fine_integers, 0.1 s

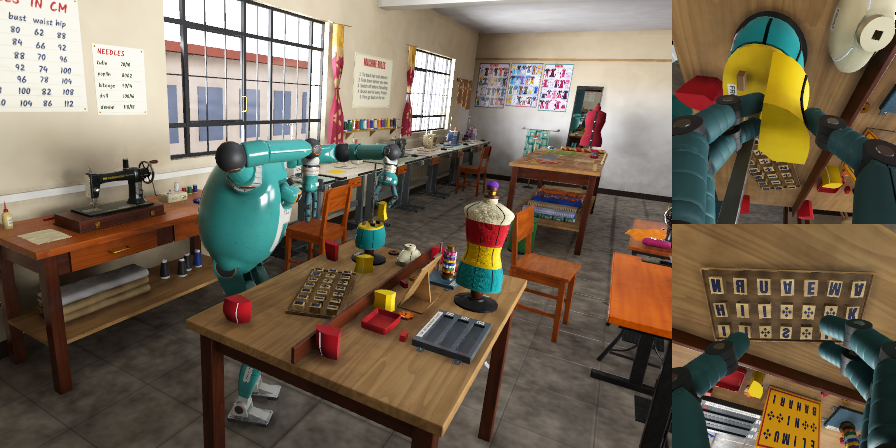R 290 -327 1074, 1 -1 -100, -1 100 -1, 55, tips 0 -36 146, 12 35 146, -12 36 147. L 551 106 1030, -9 -21 -97, 94 -33 -2, 28, tips 0 23 145, 12 -21 146, -12 -24 147. Base. Camera 534 -1878 1492, -9 96 -27, 99 11 5
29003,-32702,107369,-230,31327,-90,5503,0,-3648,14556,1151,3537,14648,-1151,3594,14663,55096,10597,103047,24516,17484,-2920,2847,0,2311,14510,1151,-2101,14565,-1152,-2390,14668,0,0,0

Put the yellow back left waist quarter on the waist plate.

29003,-32706,107377,-210,31348,-98,5510,0,-3677,14474,1152,3641,14649,-1152,3645,14652,55130,10606,103062,24519,17485,-2916,1398,0,742,13932,1151,-1016,14189,-1151,-1005,14270,5,-3,0
